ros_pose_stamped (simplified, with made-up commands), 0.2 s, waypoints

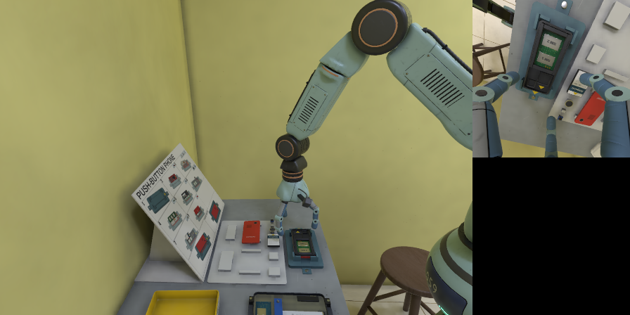R 376 -219 68, -1 0 -100, 99 -17 -1, 105, tips 0 -64 147, 51 29 147, -51 29 147. Base. Camera 449 570 573, 11 -93 -34, -99 -9 -6
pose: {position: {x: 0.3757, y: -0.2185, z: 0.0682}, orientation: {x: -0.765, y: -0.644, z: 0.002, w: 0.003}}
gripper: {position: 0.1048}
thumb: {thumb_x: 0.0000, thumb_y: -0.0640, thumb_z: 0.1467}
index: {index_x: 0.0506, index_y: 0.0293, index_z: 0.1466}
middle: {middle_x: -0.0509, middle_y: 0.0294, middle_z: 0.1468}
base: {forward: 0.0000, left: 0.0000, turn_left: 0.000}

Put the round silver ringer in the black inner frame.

pose: {position: {x: 0.4153, y: -0.2429, z: 0.0595}, orientation: {x: -0.799, y: -0.602, z: 0.002, w: 0.003}}
gripper: {position: 0.0867}
thumb: {thumb_x: 0.0000, thumb_y: -0.0563, thumb_z: 0.1467}
index: {index_x: 0.0405, index_y: 0.0232, index_z: 0.1466}
middle: {middle_x: -0.0409, middle_y: 0.0234, middle_z: 0.1468}
